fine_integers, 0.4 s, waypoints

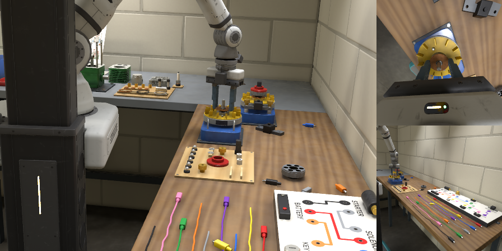R 337 -438 90, 0 0 -100, -46 -89 0, 45. Base. Camera -1195 -299 473, 96 -2 -28, -1 -100 4
33716,-43848,9001,-30510,7473,59,4546,0,0,0

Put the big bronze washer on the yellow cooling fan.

33818,-43876,8181,-30515,7471,55,3771,-16,0,0
